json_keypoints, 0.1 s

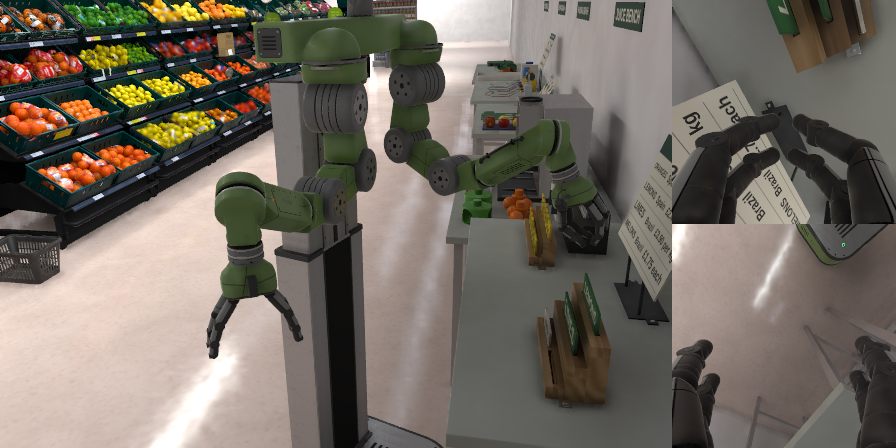R 148 -590 1066, 0 0 -100, 64 77 0, 126, tips 18 -74 147, 18 74 147, -18 74 147, -18 -74 147. L 563 108 1083, 39 14 -91, -92 14 -37, 10, tips 18 15 146, 18 -11 146, -18 -11 146, -18 11 146. Base. Camera 782 -1265 1601, -52 78 -34, 84 54 -4
{"right": {"points": [147.8, -590.3, 1186.2, 101.1, -646.6, 1066.2, 194.3, -534.1, 1066.2], "thumb": [18.4, -73.8, 146.7], "index": [18.4, 73.7, 146.7], "middle": [-18.4, 73.7, 146.7], "ring": [-18.4, -73.7, 146.7]}, "left": {"points": [516.0, 91.5, 1192.5, 549.2, 110.2, 1077.7, 576.7, 106.0, 1088.9], "thumb": [18.4, 14.7, 146.3], "index": [18.4, -11.4, 146.0], "middle": [-18.4, -11.3, 146.1], "ring": [-18.4, 11.3, 145.8]}, "base": [0.0, 0.0, 0.000]}

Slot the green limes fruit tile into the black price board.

{"right": {"points": [147.8, -590.5, 1186.0, 101.1, -646.6, 1066.0, 194.3, -534.1, 1066.0]}, "left": {"points": [515.0, 37.3, 1186.5, 549.3, 54.6, 1071.6, 579.2, 53.2, 1085.0], "thumb": [18.4, 14.4, 146.3], "index": [18.4, -14.5, 147.2], "middle": [-18.4, -14.6, 146.8], "ring": [-18.4, 14.1, 146.8]}}
